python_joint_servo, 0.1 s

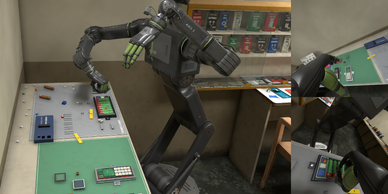R joints 71 47 -86 101 112 -80 -90, 357 -154 62, 1 0 -100, -75 66 -1, 2, tips 17 34 106, 18 56 108, 6 45 63, -10 42 56, -22 42 51. L joints 112 66 -70 108 86 -97 41, 446 311 412, 0 0 -100, -100 0 0, 96, tips 15 12 123, 21 -106 124, 4 -106 125, -13 -107 122, -28 -104 102. Torso joints 472. Base. Camera 1137 1319 840, -54 -73 -43, -82 56 7
right.servo_j([1.231, 0.821, -1.503, 1.767, 1.951, -1.397, -1.573])
right.gripper.move(0.002)
right.move_thumb(0.017, 0.034, 0.106)
right.move_index(0.018, 0.056, 0.108)
right.move_middle(0.006, 0.045, 0.063)
right.move_ring(-0.010, 0.042, 0.056)
right.move_little(-0.022, 0.042, 0.051)
left.servo_j([1.952, 1.148, -1.228, 1.884, 1.500, -1.698, 0.715])
left.gripper.move(0.096)
left.move_thumb(0.015, 0.012, 0.123)
left.move_index(0.021, -0.106, 0.124)
left.move_middle(0.004, -0.106, 0.125)
left.move_ring(-0.013, -0.107, 0.122)
left.move_little(-0.028, -0.104, 0.102)
torso.move(0.472)
base.move(0.000, 0.000, 0.000)

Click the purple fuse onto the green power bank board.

right.servo_j([1.232, 0.864, -1.537, 1.865, 1.940, -1.505, -1.732])
right.gripper.move(0.000)
right.move_thumb(0.018, 0.039, 0.104)
right.move_index(0.019, 0.050, 0.104)
right.move_middle(0.007, 0.044, 0.063)
right.move_ring(-0.011, 0.043, 0.056)
right.move_little(-0.021, 0.041, 0.052)
